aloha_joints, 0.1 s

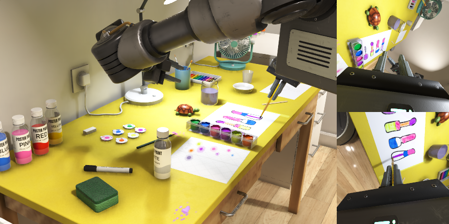R joints 81 42 -114 119 -50 -35 -138, 468 -231 95, 32 14 -93, 85 38 35, 6. L joints 59 24 -61 62 -57 22 -45, 625 54 178, 5 -88 -47, 26 -44 86, 33. Torso joints 772. Camera -398 806 591, 75 -53 -40, -57 -82 1
[1.035, 0.413, -1.059, 1.089, -0.996, 0.384, -0.781, 0.30, 1.417, 0.738, -1.994, 2.077, -0.870, -0.611, -2.401, 0.05, 0.772]

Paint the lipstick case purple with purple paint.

[1.034, 0.414, -1.058, 1.091, -0.995, 0.383, -0.780, 0.30, 1.438, 0.735, -1.991, 2.093, -0.900, -0.596, -2.369, 0.00, 0.772]
